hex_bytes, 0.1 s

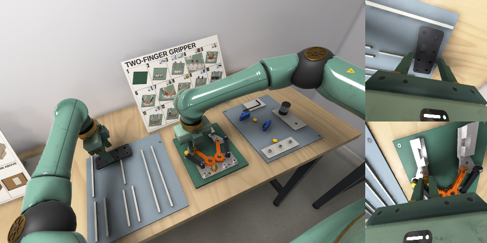R -11 515 364, 0 100 1, 92 0 38, 13. L -326 513 365, 10 99 4, -39 0 92, 64. Base. Camera 556, -7 72 69, 99 10 0

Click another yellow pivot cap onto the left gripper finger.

8018008007FD7F5800BFF8008008008008008006BB800800800
